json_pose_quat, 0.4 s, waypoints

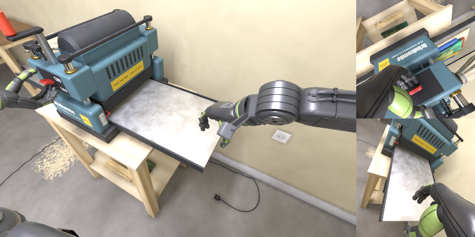R 424 9 1008, 1 0 -100, 63 77 1, 60, tips 15 9 124, 24 84 125, 6 84 125, -10 40 66, -22 39 60. L 430 583 1080, 99 2 14, -14 -1 99, 52, tips 15 -13 125, 21 -80 125, 4 -80 125, -12 -81 121, -28 -83 109. Base. Head 16 47. Camera 98 24 1410, 65 19 -73, 27 -96 0
{"right": {"position": [0.424, 0.009, 1.008], "rotation": [0.004, 0.337, 0.941, 0.004], "gripper": 0.060, "thumb": [0.015, 0.009, 0.124], "index": [0.024, 0.084, 0.125], "middle": [0.006, 0.084, 0.125], "ring": [-0.010, 0.040, 0.066], "little": [-0.022, 0.039, 0.060]}, "left": {"position": [0.430, 0.583, 1.080], "rotation": [0.527, 0.463, 0.466, 0.540], "gripper": 0.052, "thumb": [0.015, -0.013, 0.125], "index": [0.021, -0.080, 0.125], "middle": [0.004, -0.080, 0.125], "ring": [-0.012, -0.081, 0.121], "little": [-0.028, -0.083, 0.109]}, "base": [0.000, 0.000, 0.000], "head": [0.278, 0.822]}

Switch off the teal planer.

{"right": {"gripper": 0.061, "thumb": [0.015, 0.008, 0.124], "little": [-0.021, 0.039, 0.059]}, "left": {"position": [0.431, 0.584, 1.078], "rotation": [0.525, 0.464, 0.469, 0.537], "thumb": [0.015, -0.014, 0.125]}, "head": [0.276, 0.821]}
